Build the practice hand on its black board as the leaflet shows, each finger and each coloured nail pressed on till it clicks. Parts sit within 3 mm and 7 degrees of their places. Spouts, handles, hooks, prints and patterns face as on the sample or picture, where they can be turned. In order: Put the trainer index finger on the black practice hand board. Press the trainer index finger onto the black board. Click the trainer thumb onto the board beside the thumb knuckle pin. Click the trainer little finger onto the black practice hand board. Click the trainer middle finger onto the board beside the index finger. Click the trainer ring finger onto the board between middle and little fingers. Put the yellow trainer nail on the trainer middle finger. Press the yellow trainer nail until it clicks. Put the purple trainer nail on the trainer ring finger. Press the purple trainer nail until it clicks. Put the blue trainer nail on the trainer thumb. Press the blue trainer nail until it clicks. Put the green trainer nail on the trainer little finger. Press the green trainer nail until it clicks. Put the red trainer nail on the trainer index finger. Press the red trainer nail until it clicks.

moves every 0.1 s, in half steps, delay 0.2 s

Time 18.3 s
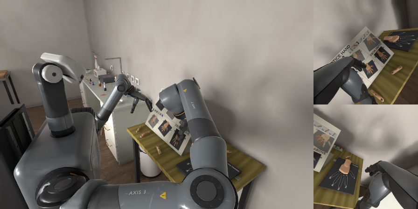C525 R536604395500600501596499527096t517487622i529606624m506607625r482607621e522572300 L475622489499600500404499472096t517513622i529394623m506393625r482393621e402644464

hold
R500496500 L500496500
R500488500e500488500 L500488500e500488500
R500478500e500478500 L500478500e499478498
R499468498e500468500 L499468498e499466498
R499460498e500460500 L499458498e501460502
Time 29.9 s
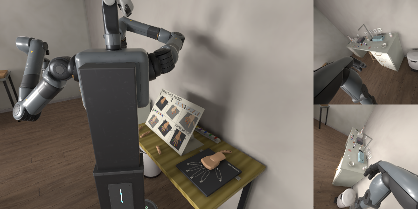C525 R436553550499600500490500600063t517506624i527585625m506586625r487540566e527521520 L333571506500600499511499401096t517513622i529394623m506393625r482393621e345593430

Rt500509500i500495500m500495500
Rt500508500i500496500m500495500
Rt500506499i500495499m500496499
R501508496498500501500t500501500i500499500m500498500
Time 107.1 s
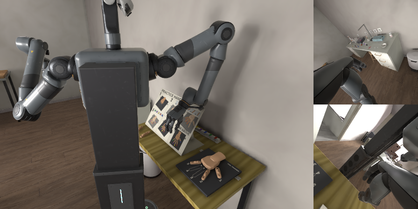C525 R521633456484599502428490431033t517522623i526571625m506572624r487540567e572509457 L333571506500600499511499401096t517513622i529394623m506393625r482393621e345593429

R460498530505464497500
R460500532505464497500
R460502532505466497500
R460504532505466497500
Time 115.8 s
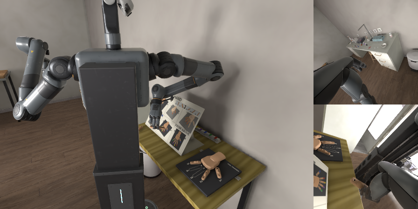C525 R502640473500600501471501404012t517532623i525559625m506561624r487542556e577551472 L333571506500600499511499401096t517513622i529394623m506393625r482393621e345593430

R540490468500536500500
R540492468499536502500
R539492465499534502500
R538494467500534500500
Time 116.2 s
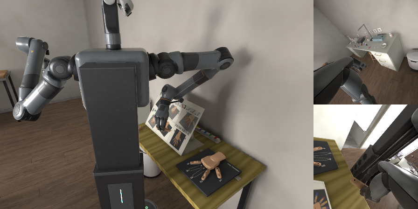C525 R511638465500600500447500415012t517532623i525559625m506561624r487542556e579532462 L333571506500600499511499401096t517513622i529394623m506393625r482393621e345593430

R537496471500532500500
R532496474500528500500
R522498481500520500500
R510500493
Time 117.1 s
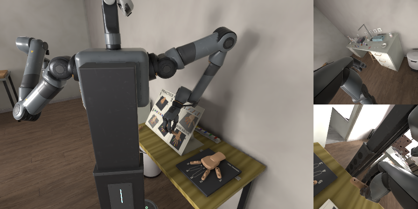C525 R521637458500600500426500433012t517532623i525559625m506561624r487542556e575514456 L333571506500600499511499401096t517513622i529394623m506393625r482393621e345593430

R522498481500520500500
R530500475500526500500
R535500471500532500500
R538502469500534500500
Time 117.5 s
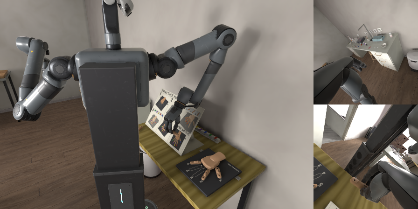C525 R524636455500600500419500442012t517532623i525559625m506561624r487542556e572509454 L333571506500600499511499401096t517513622i529394623m506393625r482393621e345593430

R538502467500536500500
R538504467500536500500
R538506467500536500500
R539506465501536498500
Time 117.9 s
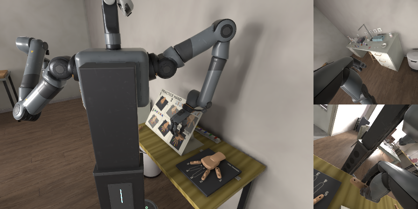C525 R532637448500600500406499465012t517532623i525559625m506561624r487542556e570504449 L333571506500600499511499401096t517513622i529394623m506393625r482393621e345593430

R539508465501536498500
R537510467501536498500
R532512468500536500500
R532514468500536500500t506529488i499482493r500501500
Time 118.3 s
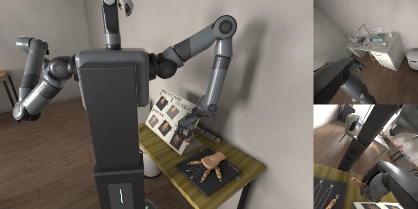C525 R541639440500600500400500492012t517532623i525559625m506561624r487542556e569504445 L333571506500600499511499401096t517513622i529394623m506393625r482393621e345593430

R532518469500536500500e512520503
R530520469500536500500e516528515
R528522468498536499500e520534518
R528524468499536498500e521542521
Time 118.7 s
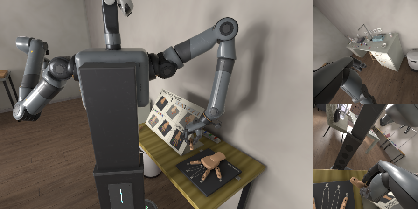C525 R548642433499600500402499519011t518532623i525560625m506560624r486543556e572509445 L333571506500600499511499401096t517513622i529394623m506393625r482393621e345593430

R525528470501536498500
R521530471500538500500
R518536472498536499500
R516542471499536498500
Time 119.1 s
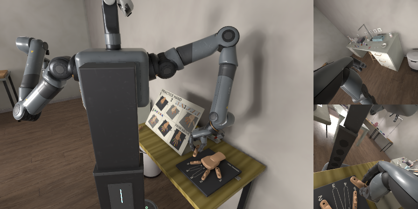C525 R553648426499600501411499545011t518532623i525560625m506560624r486543556e577519450 L333571506500600499511499401096t517513622i529394623m506393625r482393621e345593430

R512546474499536498500t503530487m500488493e516578509
R507550477499534498500e512572495
R502548480499530498500e507566481
R498544487501524498500e504554485
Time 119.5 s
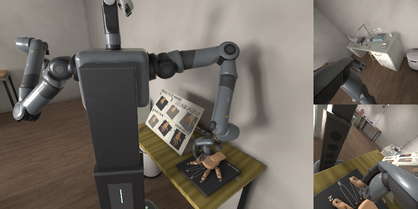C525 R556657421499600500426499568011t518532623i525560625m506560624r486543556e581536452 L333571506500600499511499401096t517513622i529394623m506393625r482393621e346593430

R496534493500518500500
R497524497500512500500
R499516498500508500500
hold
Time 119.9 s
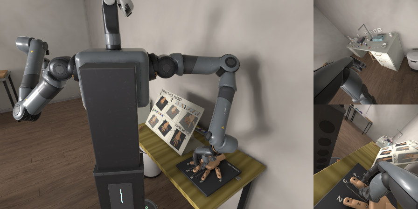C525 R556666418499600500439499579011t518532623i525560625m506560623r486543556e581546449 L333571506500600499511499401096t517513622i529394623m506393625r482393621e345593430

hold
hold
R501500502
R503502503
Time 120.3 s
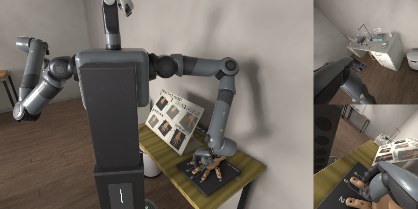C525 R556668418499600501441499581011t518532623i525560625m506560623r486543556e581547449 L333571506500600499511499401096t517513622i529394623m506393625r482393621e345593430

R503506503
R504506501t503529487m500488494
R504506501
R502504501
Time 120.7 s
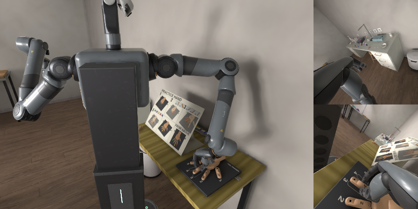C525 R557669418499600501441499581011t518532623i525560625m506560623r486543556e581548449 L333571506500600499511499401096t517513622i529394623m506393625r482393621e345593430

R500506500
R500506500
R500508500
R500508500
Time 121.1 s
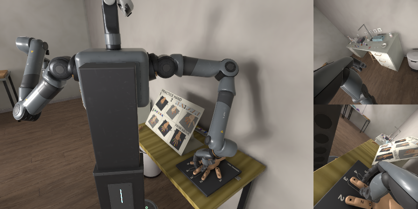C525 R557670419499600501441499581011t517532623i525560625m506560624r486543556e581549449 L333571506500600499511499401096t517513622i529394623m506393625r482393621e345593430

R500508500
R500508500
R500508500
hold
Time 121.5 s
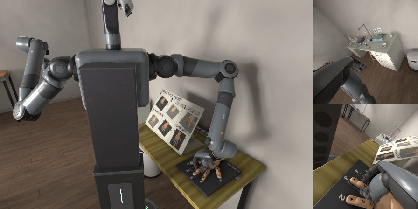C525 R557672419499600501441499581011t517532623i525560625m506560624r486543556e581551449 L333571506500600499511499401096t517513622i529394623m506393625r482393621e345593430

hold
hold
hold
hold
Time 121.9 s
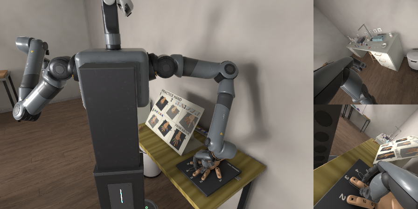C525 R557672419499600501441499581011t517532623i525560625m506560624r486543556e581551449 L333571506500600499511499401096t517513622i529394623m506393625r482393621e345593430

R500502500
R500506500
R500508500
R500508500t502529488i498481492
R500508500
R500500500
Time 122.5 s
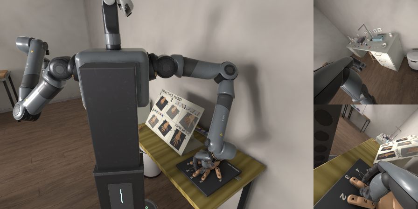C525 R557674419499600501441499581011t517532623i525560625m506560624r486543556e580553449 L333571506500600499511499401096t517513622i529394623m506393625r482393621e345593430

hold
hold
hold
hold
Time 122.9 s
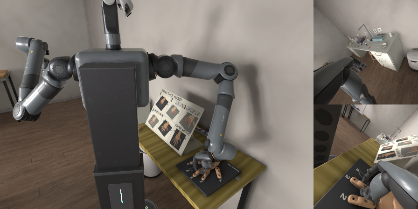C525 R557674418499600501441499581011t517532623i525560625m506560624r486543556e580553449 L333571506500600499511499401096t517513622i529394623m506393625r482393621e345593430

hold
Rt502522492i499486494m500491496
Rt501508498i500495499m500497499
Rt500499500i500501500m500501500
Rt500499500i500501500m500501500
Rt500499500i500502500m500502500
Rt500498500i500502500m500502500
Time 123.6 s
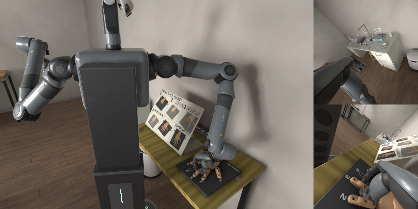C525 R557674419499600501441499581015t517530623i525561625m506561624r486543556e580552449 L333571506500600499511499401096t517513622i529394623m506393625r482393621e345593430

Rt500497500i500504500m500504500
Rt500496500
Rt500497500m500501500
hold
hold
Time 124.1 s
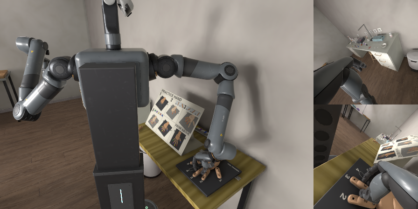C525 R557674419499600501441499581021t517528623i525565625m506565624r486543556e580552449 L333571506500600499511499401096t517513622i529394623m506393625r482393621e345593430

R501498498t499497500
R500496500
hold
hold
hold
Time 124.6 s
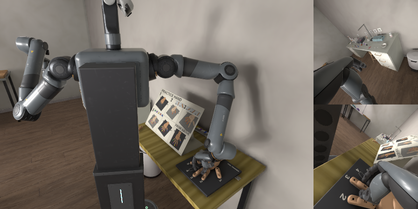C525 R557673419499600501441499581022t517527623i525566625m506565624r486543556e580552449 L333571506500600499511499401096t517513622i529394623m506393625r482393621e345593430

R502490499
R500480500
R498472499t500499500
R493468502500498500500t500502500i500501499r500499505
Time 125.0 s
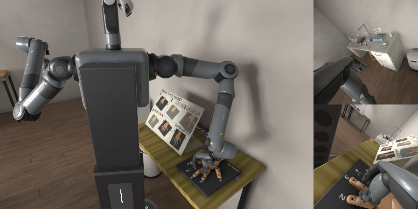C525 R557671419500600500441499581024t516525623i525566625m506565624r486543556e581550449 L333571506500600499511499401096t517513622i529394623m506393625r482393621e345593430

R483466510499498504500m500501500r500497506
R471466523500498508500i500501500r500497507
R459468540499496512500r500499505
R448470558498494516500r500500504
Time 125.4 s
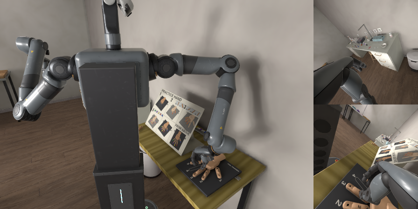C525 R553664421497600500440498580023t516527623i525566624m506565624r487540562e581542450 L333571506500600499511499401096t517513622i529394623m506393625r482393621e345593430

R440474572499494518500m500501501
R438478578499496516500r500500502
R437482582499496516500
R439486582500494515500
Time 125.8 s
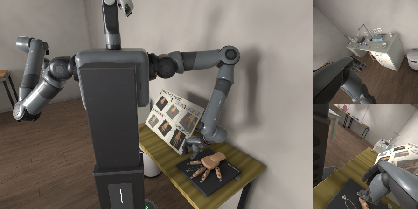C525 R540658435485599498437492577023t516527623i525567625m506566625r487540566e580532452 L333571506500600499511499401096t517513622i529394623m506393625r482393621e345593430

R439490584501494513500
R439490584501494511500
R440492585501494511500
R442494587500494508500
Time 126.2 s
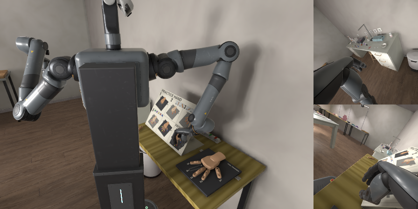C525 R526655454476597497435486575023t516527623i525567625m506567625r487540567e579529454 L333571506500600499511499401096t517513622i529394623m506393625r482393621e345593430

R440494587500494506500
R440496587503494505500
R442498587503492503500
R442500587502492501500
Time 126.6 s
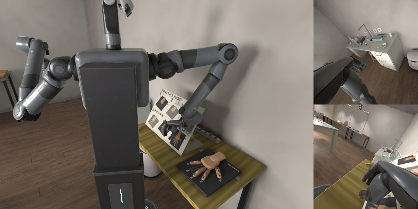C525 R513654473471596496432482571023t516527623i525567625m506567625r487540567e579531458 L333571506500600499511499401096t517513622i529394623m506393625r482393621e345593430

R444502586502494499500e495530546
R444502588502494499500
R444504588503492497500
R442506586504490495500
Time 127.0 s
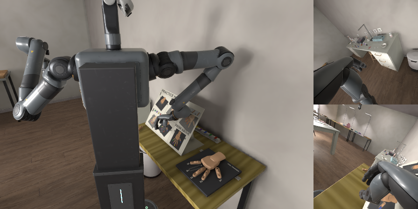C525 R501654492472596497428481567023t516527623i525567625m506567625r487540567e578538467 L333571506500600499511499401096t517513622i529394623m506393625r482393621e345593430

R444506588502490492500
R444508588502490492500e446502618
R444512588503490488500e424490628
R446514589504490485500e406480627
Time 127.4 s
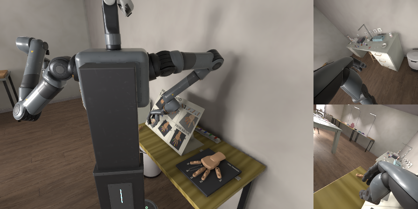C525 R488656511476597497423483561023t516527623i525567625m506567625r487540567e570542488 L333571506500600499511499401096t517513622i529394623m506393625r482393621e345593430

R448516587505488483500e387472618 Le501498498
R452520580504486480500e378470600
R462520562504486480500e378474579
R471520544505486483500
